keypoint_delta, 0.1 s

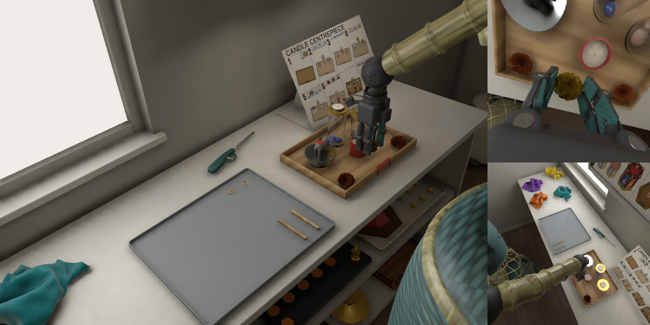R 312 782 1071, 0 100 -1, 75 1 66, 47. Base. Camera 876, -5 61 79, 100 8 0

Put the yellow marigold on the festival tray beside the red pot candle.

R525524513504501506496500498 B500500500
